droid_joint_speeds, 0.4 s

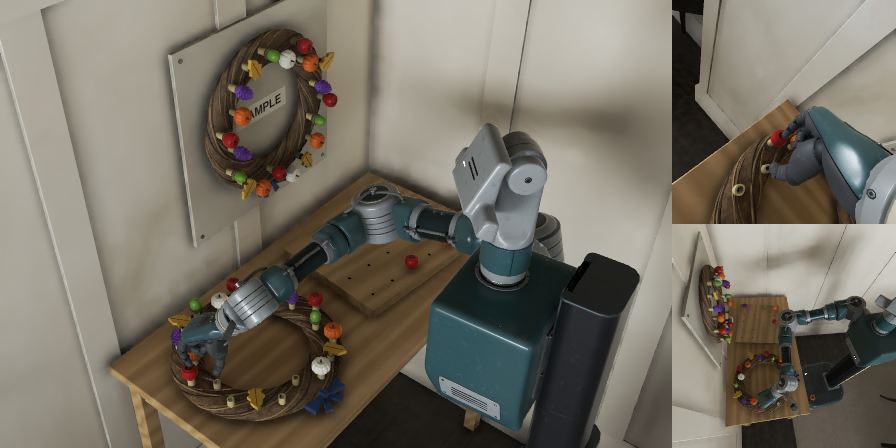R joints 74 10 -93 89 37 -69 74, 566 149 98, 3 3 -100, 97 25 4, 28, tips 15 17 124, 15 77 125, 7 44 74, -9 39 65, -22 39 59. Torso joints 655. Base. Camera -247 903 1317, 43 -65 -62, -83 -56 0

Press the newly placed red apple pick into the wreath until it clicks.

[-0.02, -0.01, -0.01, -0.04, -0.01, 0.03, -0.01, 0.71, 0.000, 0.000, 0.000, 0.000, 0.000, 0.000, 0.000, 0.000, 0.000, -0.002, 0.003, 0.003, 0.000, 0.000, 0.000, -0.002, 0.000, 0.000, 0.000]
